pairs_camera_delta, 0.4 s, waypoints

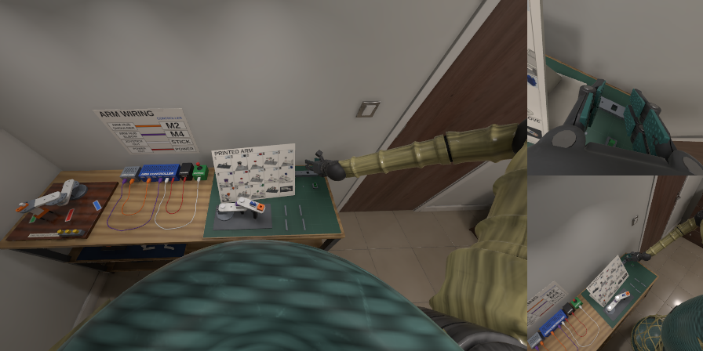R 265 -65 956, -18 -19 96, 97 -17 15, 43. Head 4 52. Camera 884, 0 -61 -79

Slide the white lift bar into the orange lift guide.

position x=+48 y=-21 z=+52 rotation rx=+0.3 ry=+6.5 rz=+8.2 | head pan=+0.1 tilt=+0.0
